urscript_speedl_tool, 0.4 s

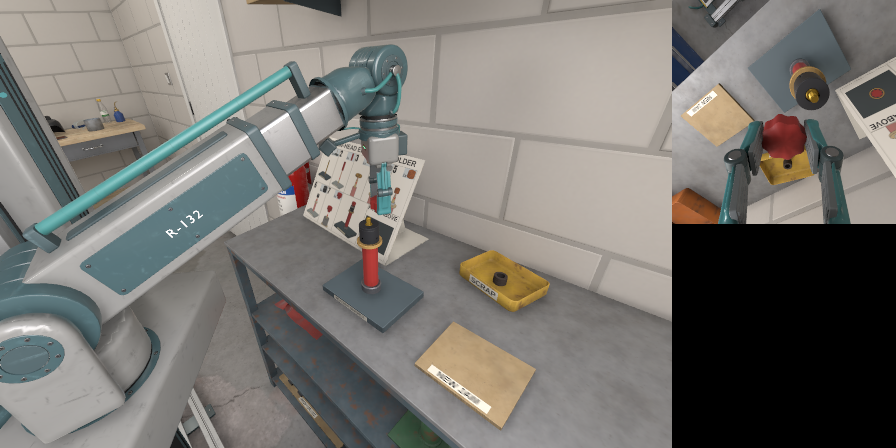R 63 265 534, 0 100 0, -14 0 99, 39. Base. Camera 1336, -4 50 87, 100 9 0

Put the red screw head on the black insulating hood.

speedl(in_tool([0.015, 0.052, 0.036, 0.02, 0.00, -0.29]), a=5)
rq_move(251)
set_base([0.000, 0.000, 0.000])
